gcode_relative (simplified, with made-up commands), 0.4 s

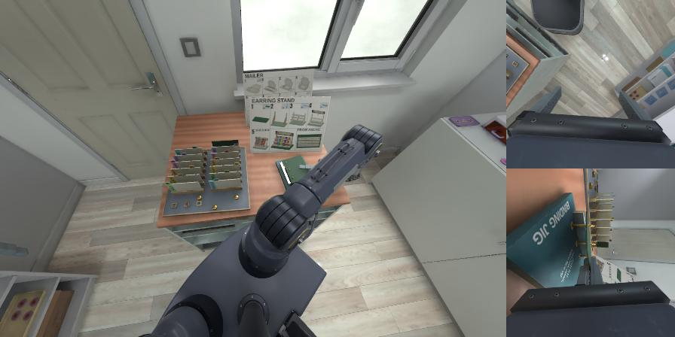R 176 -562 60, 83 52 -17, 10 16 98, 1. L 471 357 301, 0 0 -100, 0 100 0, 110. Base. Head -46 56. Camera 21 -53 755, 39 -40 -83, -72 -69 0

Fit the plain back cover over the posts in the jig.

T1 G91 G1 X0.0 Y1.3 Z-15.2 A-5.3 B3.3 C0.1 S0.4
T2 G91 G1 X0.3 Y0.1 Z-0.2
